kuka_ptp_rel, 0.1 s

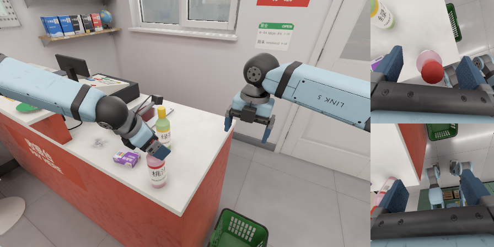R joints 90 3 -85 80 -91 95 -103, 583 93 230, 0 0 -100, 0 -100 0, 94. L joints -36 112 21 138 61 -39 50, 453 323 180, 51 -26 -82, -46 -89 0, 94. Torso joints 309. Camera 144 44 537, 71 41 -57, 50 -87 0

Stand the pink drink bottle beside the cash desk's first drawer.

L: GRIP(54.0)
